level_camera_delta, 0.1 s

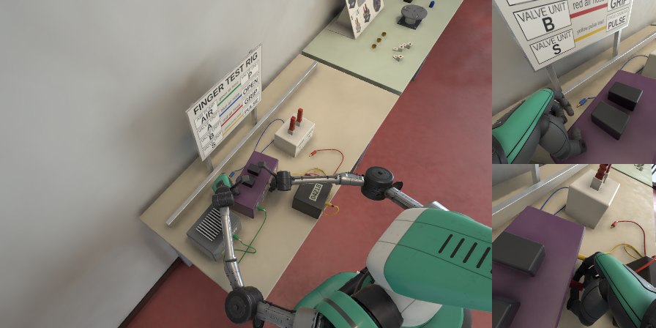R 61 1150 604, -38 92 -5, 52 26 82, 1, tips 15 36 105, 18 59 109, 6 44 67, -10 41 59, -21 40 53. L -99 1091 580, 34 91 25, 56 2 -83, 13, tips 19 -26 104, 17 -66 108, 7 -44 74, -10 -40 66, -21 -39 60. Base. Camera 1185, -4 85 53, 100 5 0

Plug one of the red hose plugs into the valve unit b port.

R500500500500500500512t502491503i499508499m500500505r500499504l501499506 L500520498499500500505t493506502i499500500m500500499r500500499l501500499 B500500500
